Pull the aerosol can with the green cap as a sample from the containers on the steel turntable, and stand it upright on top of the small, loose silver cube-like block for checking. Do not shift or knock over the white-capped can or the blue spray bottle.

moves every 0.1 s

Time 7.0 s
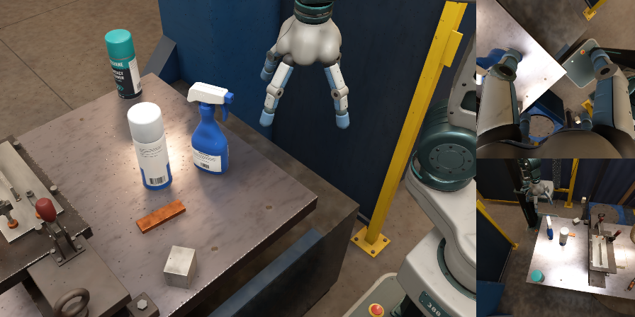C546 R528629414500600500567500426161t500407658i593500658m500593658r407500658e595573395

Rt500501500i499500500m500499500r501500500
R500499505500500501500t500512500i488500500m500488500r512500500
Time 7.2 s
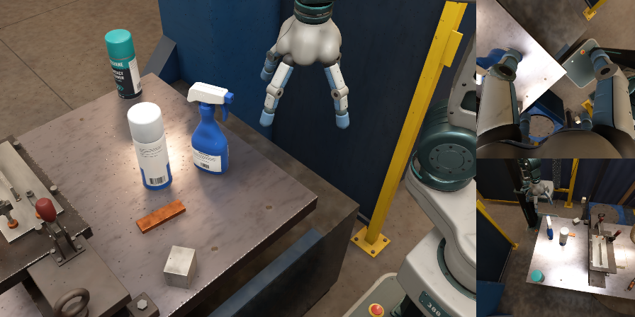C546 R528629414500600500567500426161t500408658i592500658m500592658r408500658e595573395

R501496512500501503500
R500494523500502507500t500511499i489500499m500489499r511500499e505500510
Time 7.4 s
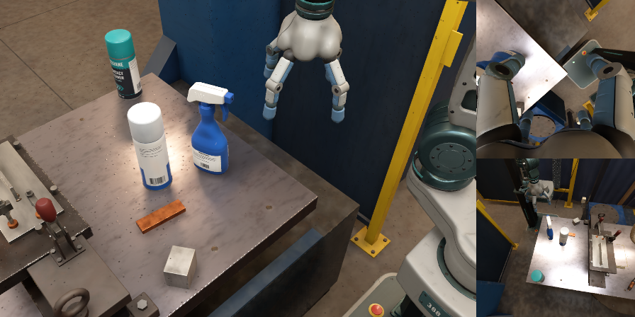C546 R528628417497600500567502426145t500418658i582500658m500582658r418500658e595573395

R497493534501502510500t500502501i496500501m500496501r504500501e507500514
R492495544501503513500t500514502i479500503m500479503r521500503e510501513
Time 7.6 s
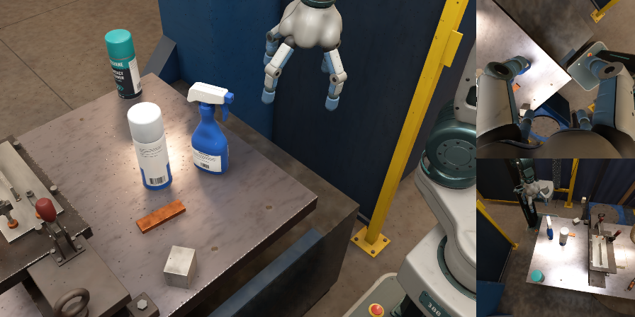C546 R527627425489599501565508424140t500420658i579500658m500579658r421500658e597573398

R485499548502504516500t500505500i493500501m500493501r507500501e508501511
R479503548502504518500t500514500i479500500m500479500r521500500
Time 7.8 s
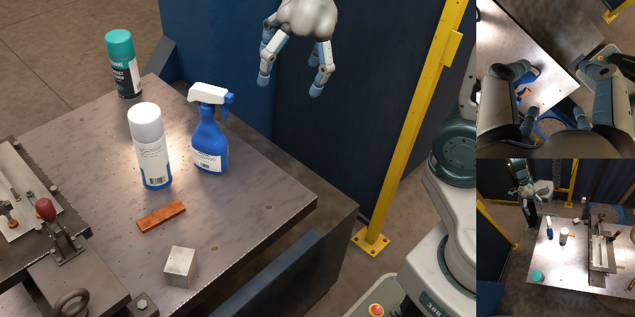C546 R523627435478598502561515423122t500428659i569500660m500569660r431500660e598573401

R473508547503505519500t500496499i506500498m500506498r494500498
R468513543503505519500t500493499i510500498m500510498r490500498
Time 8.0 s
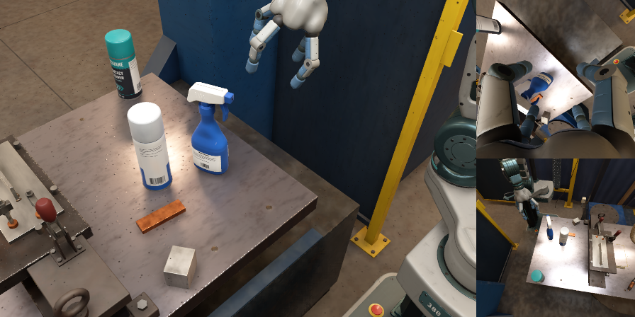C546 R516629445466594504556524421120t500429659i567500659m500567659r433500659e598573403

R466516540504505518500
R464518536504504518500
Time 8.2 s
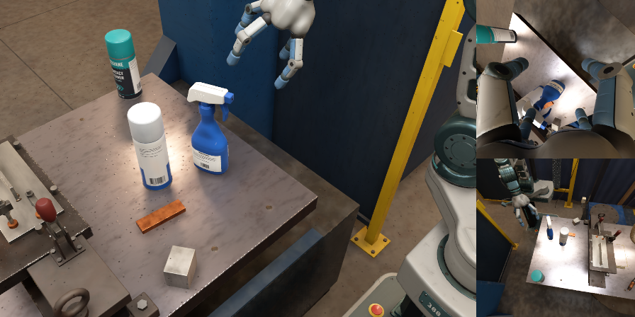C546 R509632453455589507551532420134t500423658i576500658m500576658r424500658e596574406

R461520533505504518500
R460521531505505518500
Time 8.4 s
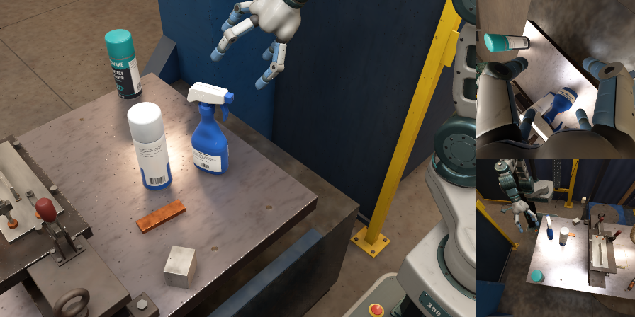C546 R500636459444582510544540419135t500423658i577500658m500577658r423500658e593575409

R459522529505505518500
R458523527505505518500
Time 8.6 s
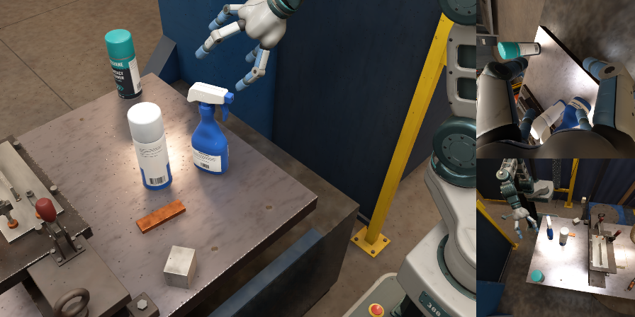C546 R491641465435575514536547419135t500423658i577500658m500577658r423500658e589576412

R457524525505505518500
R456524524505504517500e475517522
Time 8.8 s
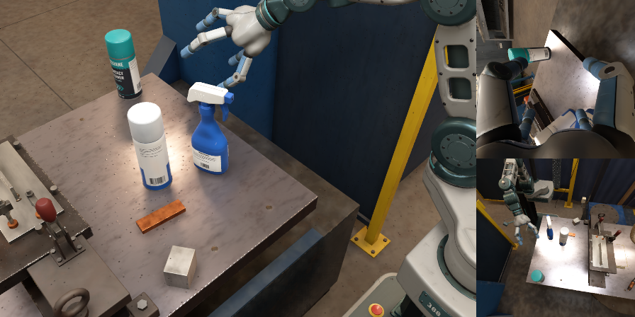C546 R482646471427566518527553420135t500423658i577500658m500577658r423500658e584579416

R456524523506504517500
R456524521506505517500
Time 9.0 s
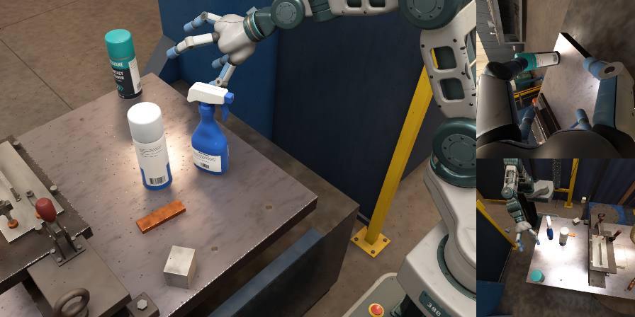C546 R473650476420556523519558421135t500423658i577500658m500577658r423500658e578583421

R456524519506505517500
R459521516505504515500
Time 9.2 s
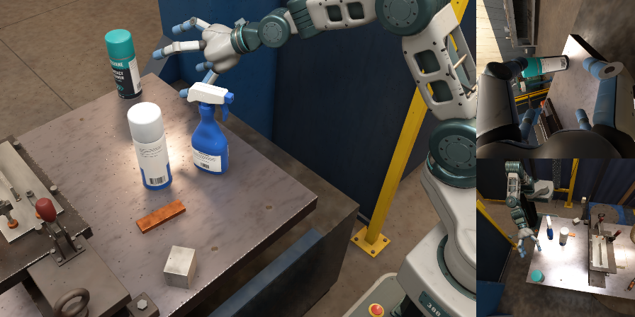C546 R463655479415546527510563423135t500423658i577500658m500577658r423500658e571588425

R465518514505503513500
R473513510504503510500
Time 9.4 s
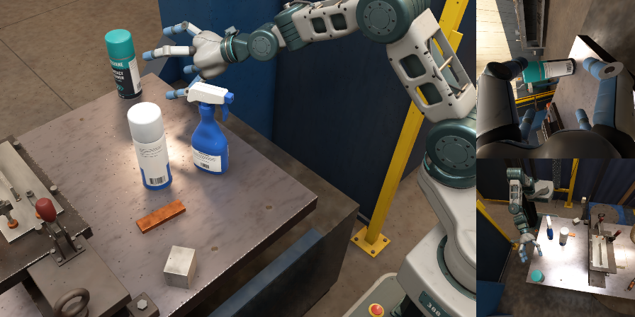C546 R456658482412538530503565424135t500423658i577500658m500577658r423500658e565594428

R481509506503502508500
R489504503
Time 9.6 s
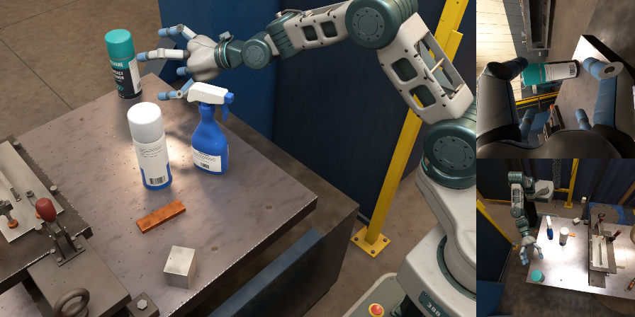C546 R453659484411534531499566425135t500423658i577500658m500577658r423500658e561598430

R495501501501501502500
hold
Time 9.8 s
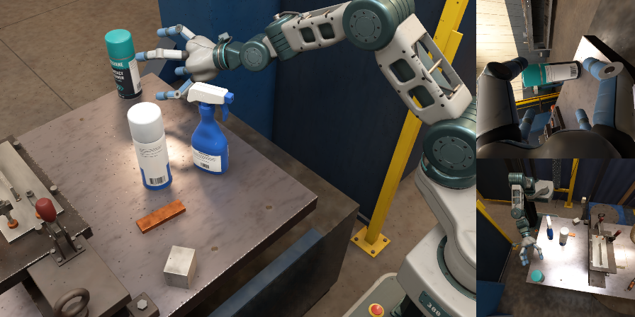C546 R452659484411533532498567425135t500423658i577500658m500577658r423500658e560599430

R500500498
hold
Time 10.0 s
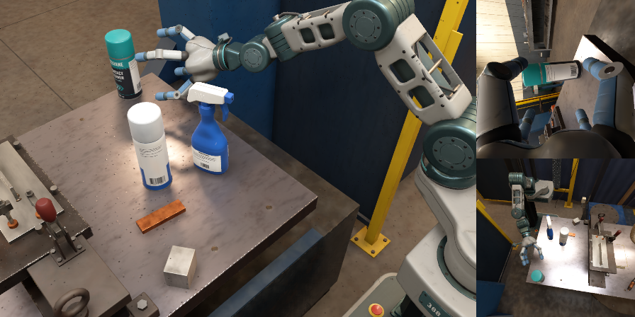C546 R452659484411533532498567425135t500423658i577500658m500577658r423500658e560598430

R499501501
R492503503t500507501i490500501m500490501r510500501
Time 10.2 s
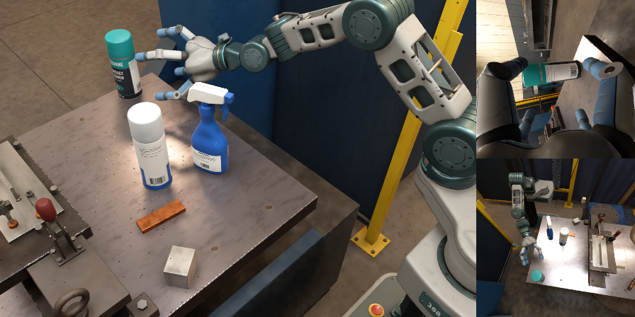C546 R452660484411533532498567425135t500423658i577500658m500577658r423500658e560599430

R485505506t500501500i499500500m500499500r501500500
R476508509t500509501i486500501m500486501r514500501
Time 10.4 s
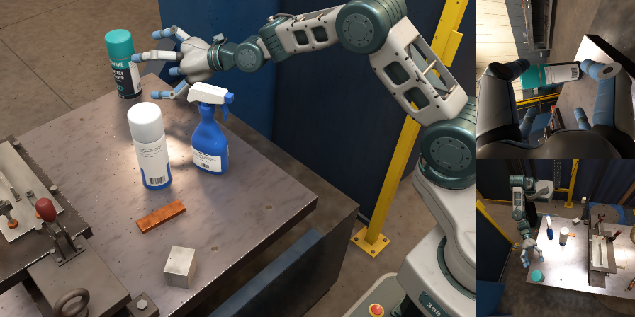C546 R448661485411533532498567425128t500426658i572500658m500573658r428500658e557601431

R471510512t500499499i502500499m500502499r498500499
R469511512
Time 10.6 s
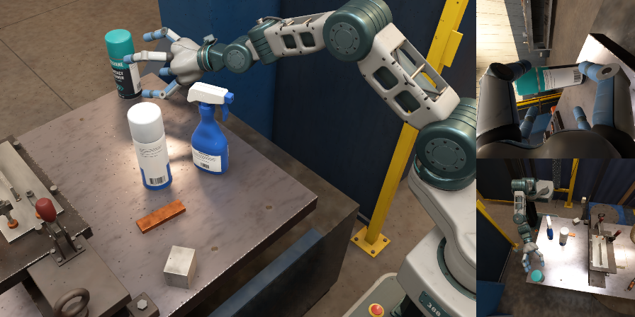C546 R441663488411533532498566425123t500428658i570500658m500570658r430500658e552605432

R469511512
R470510512
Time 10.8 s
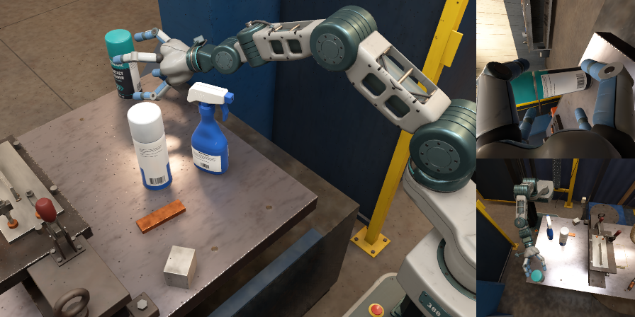C546 R435665490411533531498567425129t500426657i573500657m500573657r427500657e547611433

R473510510
R480508508i501500500r499500500
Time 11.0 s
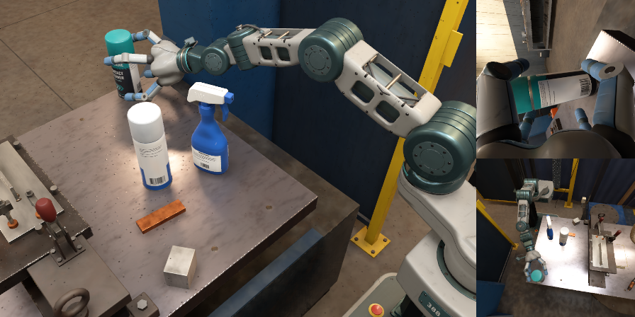C546 R429668492411533531498566425129t500425657i574500657m500574657r426500657e543618434

R487505505
R493502503
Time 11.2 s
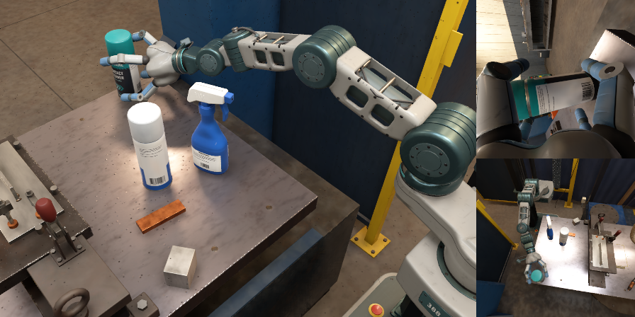C546 R427668493411533532498567425130t500425657i574500657m500574657r426500657e540622434

R497500501501500501500
hold
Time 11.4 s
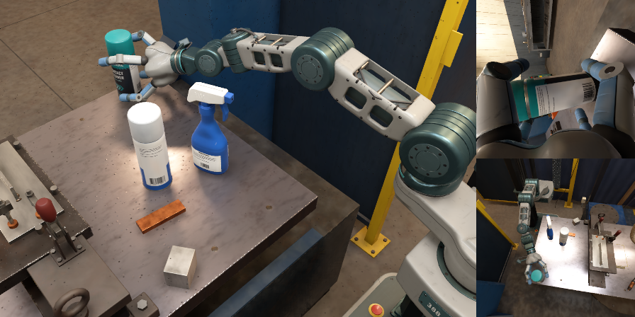C546 R427669493411532532498567426130t500425657i574500657m500574657r426500657e540623434

hold
R500500499t500502500i499500500m500498500r501500500
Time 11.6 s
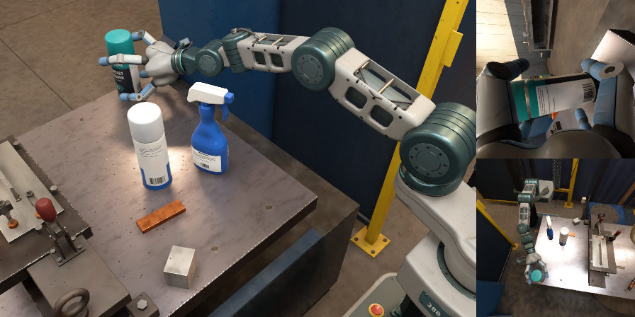C546 R427668493411532532498567426129t500425657i574500657m500574657r426500657e540623434

Rt500506500i495500500m500495500r505500500
Rm500495500
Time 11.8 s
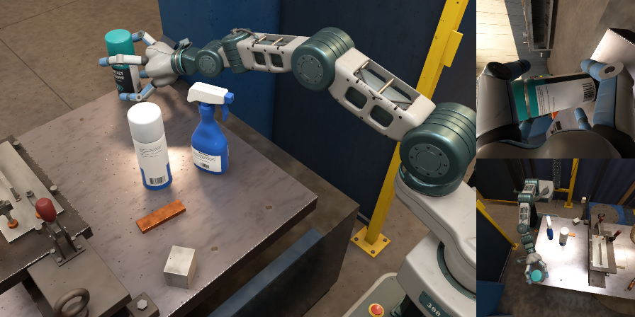C546 R427669493411532532498567426123t500429657i572500657m500571657r428500657e540623434

Rt500506500i495500500m500494500r505500500
Rt500506500i495500500m500494500r505500500
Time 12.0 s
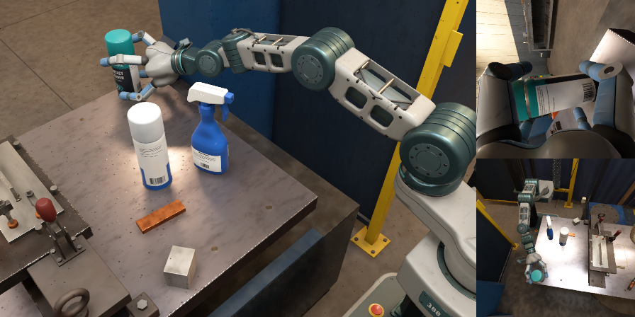C546 R427669493411532532498567426116t500433657i569500657m500568657r431500657e540623434

Rt500506500i495500500m500495500r505500500
Rt500506500i495500500m500495500r505500500
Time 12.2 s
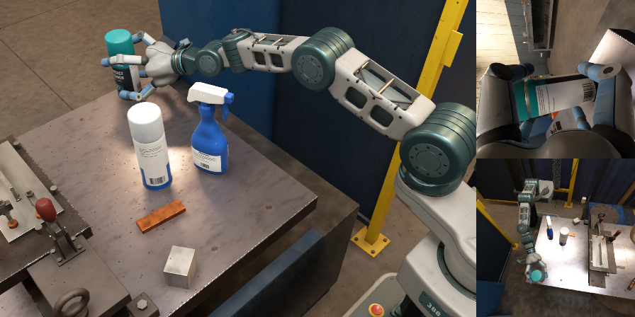C546 R427669493411532532498567426109t500437657i566500657m500565657r434500657e540623434

Rt500506500i495500500m500495500r505500500
Rt500505500i495500500m500495500r505500500
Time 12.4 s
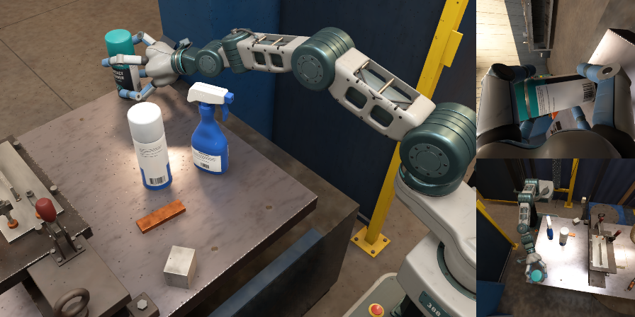C546 R427669493411532532498567426103t500440657i563500657m500562657r437500657e540623434

Rt500505500i495500500m500495500r505500500
Rt500505500i495500500m500495500r505500500
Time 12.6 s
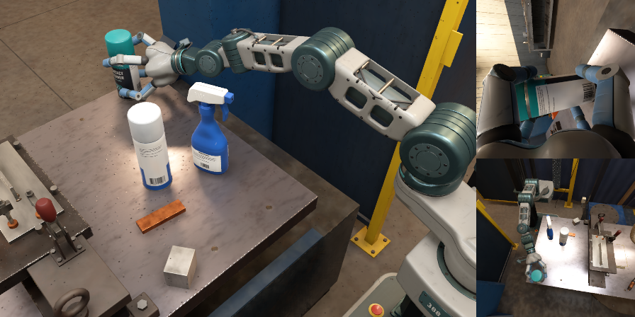C546 R427669493411532532498567426097t500443657i560500657m500559657r440500657e540623434

Rt500505500i495500500m500495500r505500500
Rt500500501i495500500m500495500r505500500
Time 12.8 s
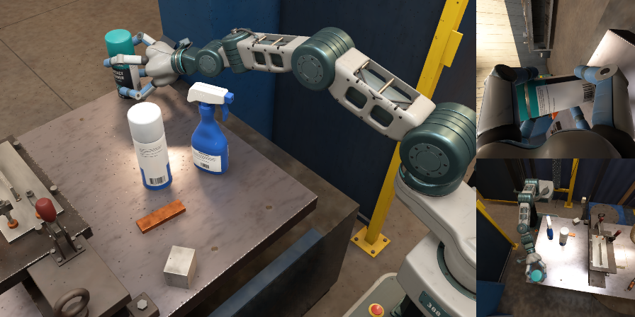C546 R427668493411532532498567426093t500445657i558500657m500557657r442500657e540623434

Rt500499500i495500500m500495500r505500500
Ri499500500m500500501r505500500
